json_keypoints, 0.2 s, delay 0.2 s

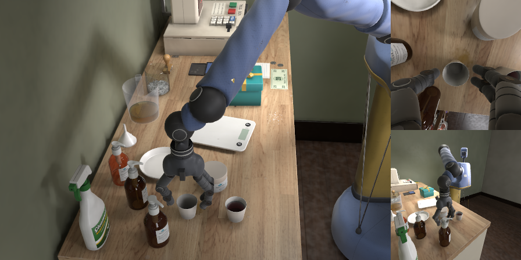R 691 -956 60, 0 0 -100, 0 100 0, 72, tips 0 -48 177, 15 46 178, -15 46 178. Camera 1553 -844 973, -79 -7 -61, -5 100 -5
{"arm": {"points": [691.0, -956.4, 179.7, 690.6, -1002.1, 59.5, 690.5, -910.0, 59.8], "thumb": [0.0, -48.2, 176.8], "index": [15.2, 46.5, 178.1], "middle": [-15.2, 46.5, 178.1]}}

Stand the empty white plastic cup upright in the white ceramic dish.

{"arm": {"points": [691.2, -956.5, 170.9, 691.1, -999.5, 50.9, 691.0, -913.2, 50.9], "thumb": [0.0, -45.4, 176.7], "index": [15.2, 44.2, 178.1], "middle": [-15.2, 44.2, 178.1]}}
